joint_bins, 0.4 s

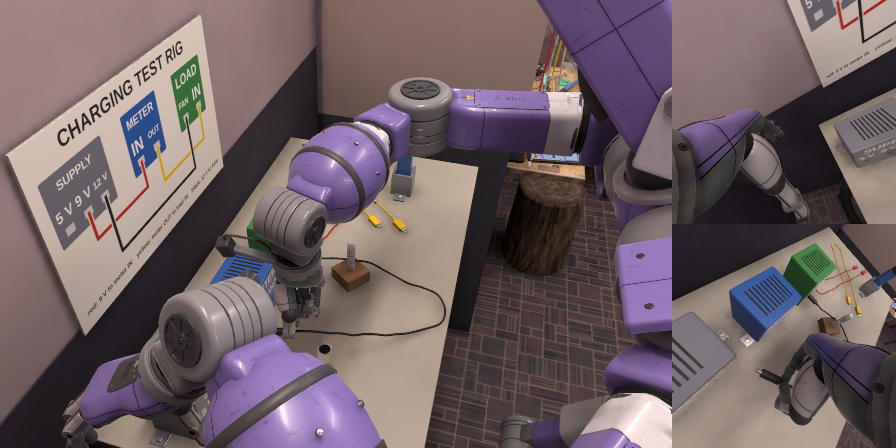R joints 118 2 -92 76 85 -97 153, 506 91 80, -11 45 -89, 15 -88 -46, 0, tips 17 37 106, 19 52 108, 7 45 63, -10 43 56. L joints 93 62 -43 104 57 -86 40, 571 335 193, 0 0 -100, -99 -17 0, 96, tips 15 12 123, 21 -106 124, 4 -106 125, -13 -107 122. Torso joints 369. Base. Camera 295 587 732, 22 -74 -64, -96 -28 0

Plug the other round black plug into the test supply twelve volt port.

113 109 133 93 124 144 159 1 128 128 128 128 128 128 128 128 128 128 128 128 128 128 128 128 128 128 128 255 128 128 128 128 128 128 128 128 128 128 128 128 128 128 128 128
